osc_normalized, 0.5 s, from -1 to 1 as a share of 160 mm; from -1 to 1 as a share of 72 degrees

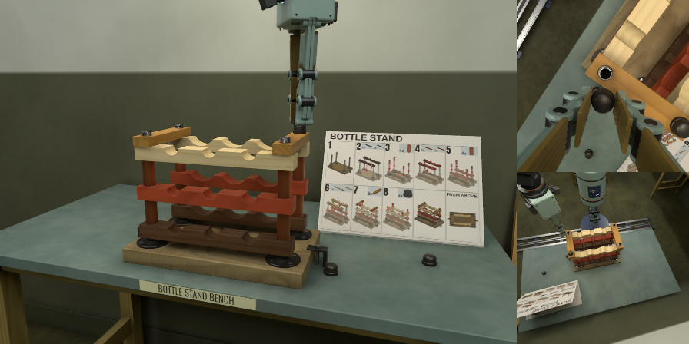R 691 -298 352, 0 0 -100, 89 46 0, 31. Base. Camera -90 -447 412, 93 28 -23, 29 -96 0

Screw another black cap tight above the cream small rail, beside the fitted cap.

[-0.086, 0.156, -0.057, 0.003, -0.003, 0.175, 0.76, 0.000, 0.000, 0.000]
